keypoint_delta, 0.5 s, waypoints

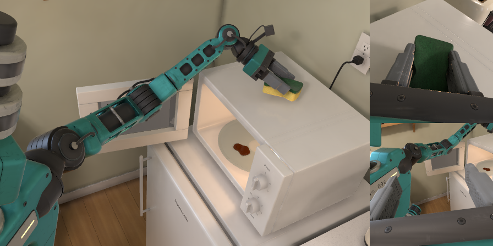R -33 485 186, -18 7 98, 98 -5 18, 94. L 328 611 884, 83 42 -36, -40 0 -92, 48. Camera 1794, 5 66 75, 100 -7 0

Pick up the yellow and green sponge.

R500500500 L433500460504498506499499498
